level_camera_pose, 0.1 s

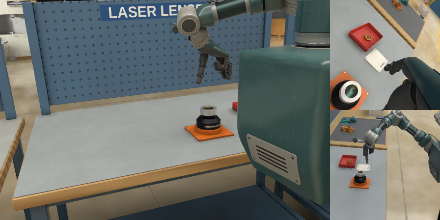R 155 217 1004, 2 100 0, 87 -2 49, 96, tips 15 -12 123, 24 104 125, 6 106 126, -10 40 66, -21 39 59. Base. Camera 432, -1 31 95, 100 4 0
R539554501502600500587498549096t500500500i500500500m500500500r500500500l500500500 B500500500

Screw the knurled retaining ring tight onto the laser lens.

done
